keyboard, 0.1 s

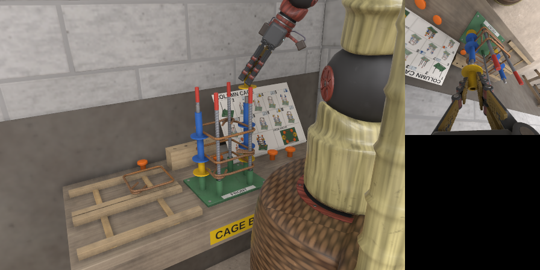R 142 144 919, -52 82 22, -38 1 -93, 20. Base. Camera 518, -2 35 94, 100 5 0

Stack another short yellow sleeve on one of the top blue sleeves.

> f1 w1 x20
